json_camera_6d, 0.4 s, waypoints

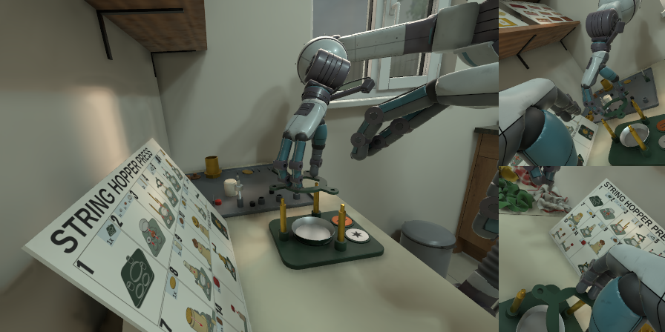R 127 20 512, 7 95 30, -74 25 -63, 66, tips 18 15 153, 34 100 155, 9 103 155. L 205 16 268, -20 76 61, 57 60 -56, 119, tips 21 14 152, 30 -130 154, 6 -130 154. Base. Camera 344, -7 -95 -30
{"right": {"position": [0.127, 0.020, 0.512], "rotation": [0.673, 0.182, -0.717, -0.737, 0.251, -0.627], "gripper": 0.066, "thumb": [0.018, 0.015, 0.153], "index": [0.034, 0.100, 0.155], "middle": [0.009, 0.103, 0.155]}, "left": {"position": [0.205, 0.016, 0.268], "rotation": [0.794, -0.235, 0.560, 0.572, 0.600, -0.560], "gripper": 0.119, "thumb": [0.021, 0.014, 0.152], "index": [0.030, -0.130, 0.154], "middle": [0.006, -0.130, 0.154]}, "base": [0.000, 0.000, 0.000]}

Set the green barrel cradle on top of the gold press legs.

{"right": {"position": [0.142, 0.035, 0.504], "rotation": [0.699, 0.166, -0.695, -0.711, 0.266, -0.651], "gripper": 0.051, "thumb": [0.023, 0.046, 0.148], "index": [0.033, 0.086, 0.153], "middle": [0.008, 0.087, 0.151]}, "left": {"position": [0.205, 0.015, 0.268], "rotation": [0.794, -0.235, 0.560, 0.572, 0.600, -0.559], "gripper": 0.119, "thumb": [0.021, 0.013, 0.152], "index": [0.030, -0.130, 0.154], "middle": [0.006, -0.130, 0.154]}, "base": [0.000, 0.000, 0.000]}
